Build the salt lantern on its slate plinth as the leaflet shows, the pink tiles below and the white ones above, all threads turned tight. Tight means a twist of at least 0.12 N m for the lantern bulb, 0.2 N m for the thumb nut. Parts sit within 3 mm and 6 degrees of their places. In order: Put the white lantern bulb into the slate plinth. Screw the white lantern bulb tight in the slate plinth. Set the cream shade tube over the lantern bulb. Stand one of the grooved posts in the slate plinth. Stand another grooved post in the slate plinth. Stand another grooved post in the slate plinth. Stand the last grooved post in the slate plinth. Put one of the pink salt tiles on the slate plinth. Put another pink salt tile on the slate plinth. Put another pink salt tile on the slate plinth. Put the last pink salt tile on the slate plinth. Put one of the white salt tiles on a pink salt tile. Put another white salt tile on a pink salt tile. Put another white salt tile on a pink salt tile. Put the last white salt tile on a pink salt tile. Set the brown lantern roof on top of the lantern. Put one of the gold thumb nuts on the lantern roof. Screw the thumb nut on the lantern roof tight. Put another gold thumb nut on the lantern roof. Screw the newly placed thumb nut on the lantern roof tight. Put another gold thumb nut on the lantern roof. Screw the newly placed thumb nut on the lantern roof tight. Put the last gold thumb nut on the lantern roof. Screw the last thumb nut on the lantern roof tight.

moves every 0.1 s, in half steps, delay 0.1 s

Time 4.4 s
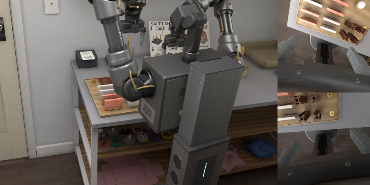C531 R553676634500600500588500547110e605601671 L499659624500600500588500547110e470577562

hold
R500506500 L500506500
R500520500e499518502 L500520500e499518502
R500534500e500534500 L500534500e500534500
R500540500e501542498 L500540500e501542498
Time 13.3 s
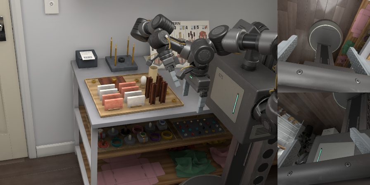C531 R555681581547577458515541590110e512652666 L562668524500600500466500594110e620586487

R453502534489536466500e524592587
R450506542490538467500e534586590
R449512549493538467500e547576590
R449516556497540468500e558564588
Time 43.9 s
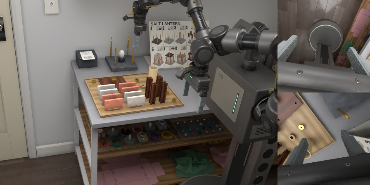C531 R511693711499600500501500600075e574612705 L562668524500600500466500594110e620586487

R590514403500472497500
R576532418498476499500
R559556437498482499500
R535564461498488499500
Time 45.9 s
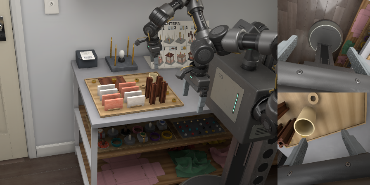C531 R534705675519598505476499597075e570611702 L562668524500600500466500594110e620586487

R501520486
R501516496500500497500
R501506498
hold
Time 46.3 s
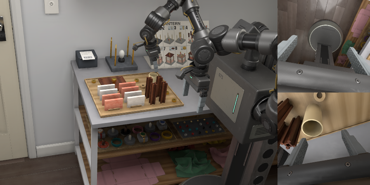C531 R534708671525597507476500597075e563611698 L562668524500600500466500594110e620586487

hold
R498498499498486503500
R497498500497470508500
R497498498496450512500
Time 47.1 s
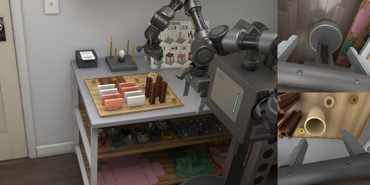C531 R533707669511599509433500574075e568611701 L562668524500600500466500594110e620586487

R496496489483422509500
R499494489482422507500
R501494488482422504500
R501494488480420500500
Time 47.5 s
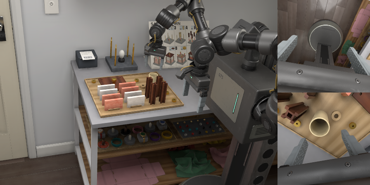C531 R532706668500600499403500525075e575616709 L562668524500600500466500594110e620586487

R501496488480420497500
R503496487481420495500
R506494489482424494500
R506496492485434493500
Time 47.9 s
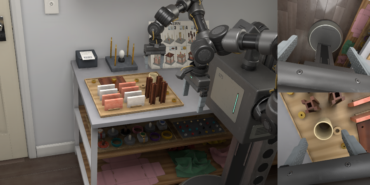C531 R533705665506599486406501466075e577622714 L562668524500600500466500594110e620586487

R504500495489448494500
R502512497494468495500
R501522498497484498500
R500518500498494499500
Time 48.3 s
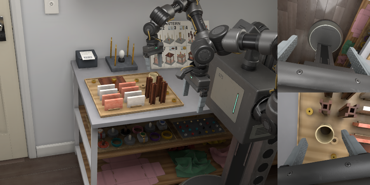C531 R534706664517597482426500433075e573622713 L562668524500600500466500594110e620586487

R500506500
hold
hold
hold
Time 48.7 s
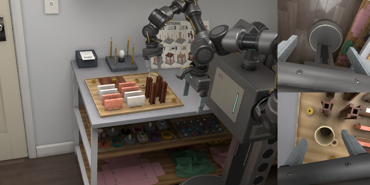C531 R534708664518597481428500431075e571624713 L562668524500600500466500594110e620586487

R500516500
R500532500
R500548500
R500556500
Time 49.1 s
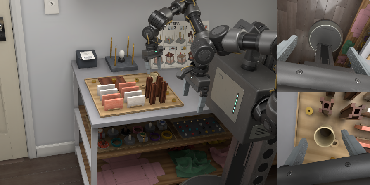C531 R534711664518597481428500431075e570626714 L562668524500600500466500594110e620586487

R502548501
R502532501
R501514498
hold
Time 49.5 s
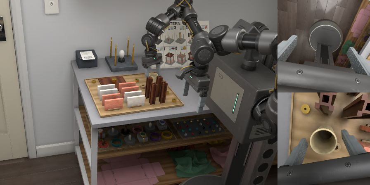C531 R534721664518597481428500431075e566632716 L562668524500600500466500594110e620586487

R500500500
R500500500500500500471
hold
hold
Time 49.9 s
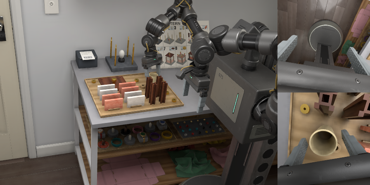C531 R534722664518597481428500431067e566632716 L562668524500600500466500594110e620586487

R500500500
hold
hold
R500500500500500500495
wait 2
R500474500
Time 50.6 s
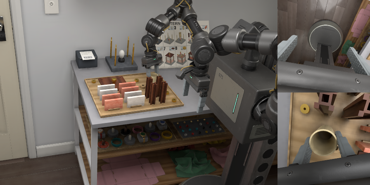C531 R534722664518597481428500431050e566632716 L562668524500600500466500594110e620586487

R500444500
R500410500
R498386503500502500500
R488380519500508500500
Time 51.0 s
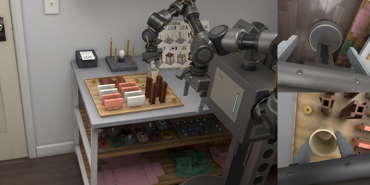C531 R533711664518597481428500431049e570626714 L562668524500600500466500594110e620586487

R475390536500518500500
R455420564500532497500
R439450589500544497500e504466472
R428480603500550500500e489474471
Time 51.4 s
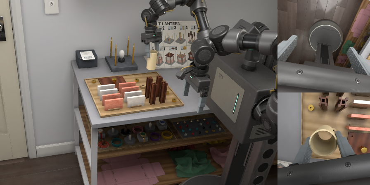C531 R528688672515597479419500441049e579613708 L563668524500600500466500594110e620586487

R423496612502554501500e473488479
R423502615503554500500
R422504617503554500500
R422506617503554500500
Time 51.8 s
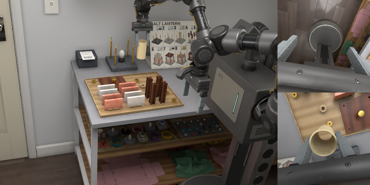C531 R513685695507596474403500476049e573610703 L562668524500600500466500594110e620586487

R422506617502556501500
R423506615502556501500
R425506616503554500500
R434512601503548500500
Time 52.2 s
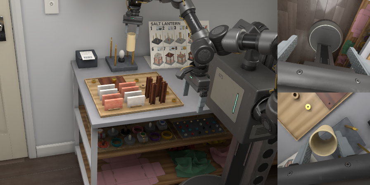C531 R497686719496596473401500516049e555617699 L562668524500600500466500594110e620586487

R446520582502538501500
R468530554502524501500
R488536529502512501500
R497526510502506501500
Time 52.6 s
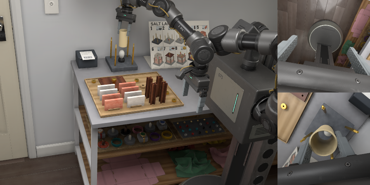C531 R485689736490596476409501542049e539632697 L562668524500600500466500594110e620586487

hold
hold
hold
R502512501
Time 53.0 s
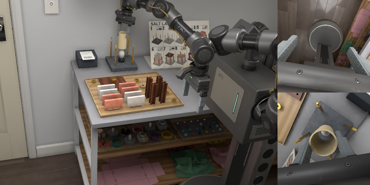C531 R485693737489597477410500544049e539634698 L562668524500600500466500594110e620586487

R502522501
R500522500
R500520500
R500530500
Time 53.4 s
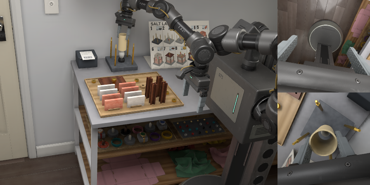C531 R485696737489596476410500544049e540635700 L562668524500600500466500594110e620586487

R500546500
R500568500
R500578500
R500562500
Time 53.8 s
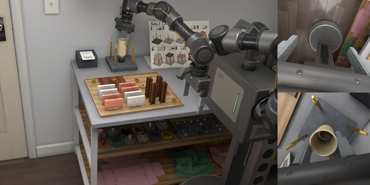C531 R485706737489597477410500544049e541639703 L562668524500600500466500594110e620586487

R500538500
R501516498
R501506498500500500514
hold
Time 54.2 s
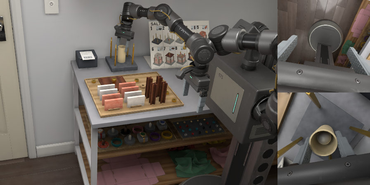C531 R485716737489597477410500544049e543643706 L562668524500600500466500594110e620586487

hold
hold
hold
hold
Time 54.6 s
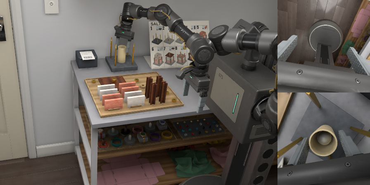C531 R485717737489597476410500544063e543643706 L562668524500600500466500594110e620586487

hold
R500474500
R500446500
R501410496502496501500
R507390488503488500500
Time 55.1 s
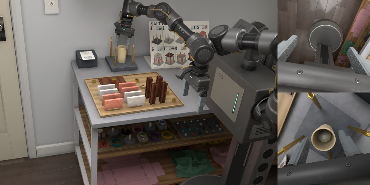C531 R485709738489597476410500544063e542641705 L562668525500600500466500594110e620586487

R512396471504468498500
R520420455507448498500
R528458438510426497500
R532486426511410499480
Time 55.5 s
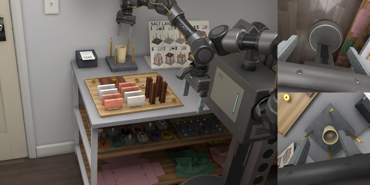C531 R488689730496598478401499516063e542627696 L562668524500600500466500594110e620586487

R534504423512404501500
R534510420512402504500
R532512419511402506500e547444478
R531512418509402507500e546460493
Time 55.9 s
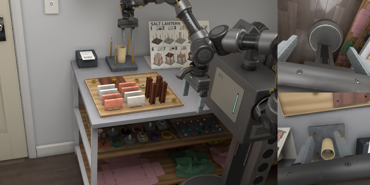C531 R495691714507599489415500447043e550612689 L562668524500600500466500594110e620586487

R528514418508402509500e549480518
R527514420506402512500e548502540
R527512420503402512500e544512547
R528512418501402511500e538506532
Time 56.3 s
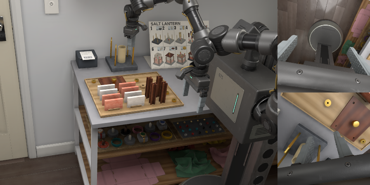C531 R501694696503600499473500404043e561607692 L562668524500600500466500594110e620586487

R528512415499402512500e531510532
R526512414496404512500e525514530
R526512414493404512500
R527514412491402511500
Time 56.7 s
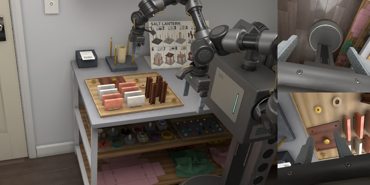C531 R506696678494600498544501410043e568609699 L562668524500600500466500594110e620586487

R530514412489402507500
R531514410488402506500
R531514410486402505500
R533514412486404502500
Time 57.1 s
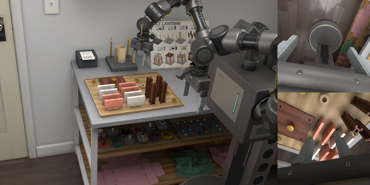C531 R512699659493599486593501463043e569610701 L562668524500600500466500594110e620586487

R532512416486408499500
R529510426488420496500
R522510449491442495500
R513512470494466498500
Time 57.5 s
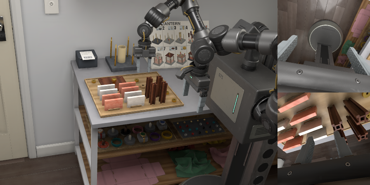C531 R519702642506597477597500526043e563610697 L562668524500600500466500594110e620586487

R506508489496486499500
hold
R500500500
hold
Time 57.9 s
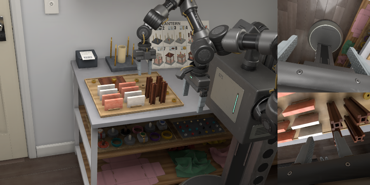C531 R520703640509597476593500536043e560610696 L562668524500600500466500594110e620586487

hold
hold
B496500500
B486500500
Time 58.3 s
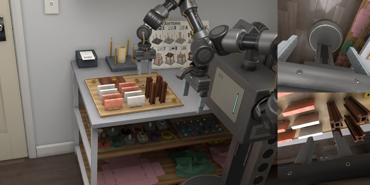C531 R520703640509597476593500535043e560610696 L562668524500600500466500594110e620586487

B476500500
B477500500
B488500500
hold
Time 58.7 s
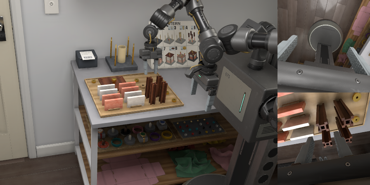C531 R529702643508597475594501535043e568611699 L572668528500600500466500594110e627586490

hold
hold
hold
hold
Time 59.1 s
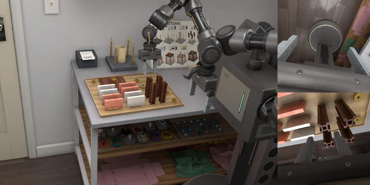C531 R527703642509597476594500535043e568611699 L570669527501600500466500594110e628586490

hold
hold
R497524498
R500548500
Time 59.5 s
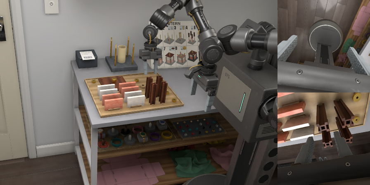C531 R527704642509597476594500535043e568610699 L570668527500600500466500594110e628586490

R500574500
R497584500500500500500
R498574499
R500550500
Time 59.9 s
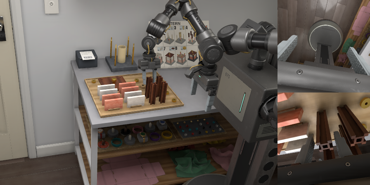C531 R527719642510597476593500536043e560617699 L570668527500600500466500594110e628586490

R503524500
R503506500500500500500
hold
R499498502500500500472
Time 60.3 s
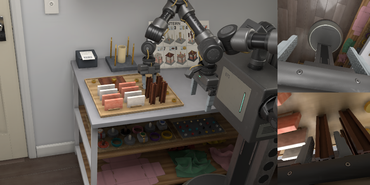C531 R528724642510597476593500536043e556621699 L570668527500600500466500594110e628586490

R499500502
R500500500
hold
hold
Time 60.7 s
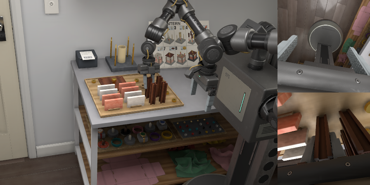C531 R528724642510597476593500536026e556621699 L570668527500600500466500594110e628586490

hold
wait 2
R500476500
R497452500
R489434507500504500500
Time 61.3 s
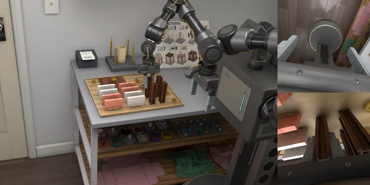C531 R527722642510597476593499536025e557620699 L570668527500600500466500594110e628586490

R478430518500510500500
R453442542500522500500
R429458562500532500500
R414468575500538500500
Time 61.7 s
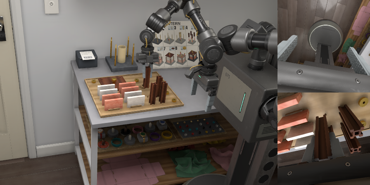C531 R522709647507597475596500528025e565615701 L571668527500600500466500594110e628586490

R408470580502540501500
R408470580502540501500
R408468583503542500500
R413468590503544500500
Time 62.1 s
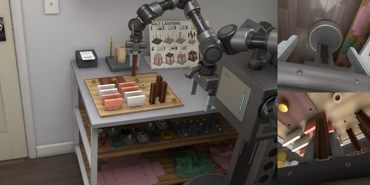C531 R503702664500596473600500499025e564615701 L570668527500600500466500594110e628586490

R423468597502546501500
R436468605502546501500
R447466614502548501500
R464466619502548501500
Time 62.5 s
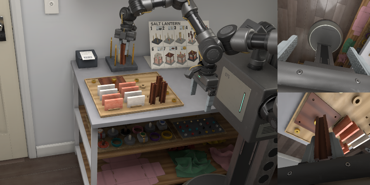C531 R487695684492597475594499466025e560616698 L570668527500600500466500594110e628586490

R477466621502548501500
R494466622502546501500
R507468625501546498500
R519470623501544498500
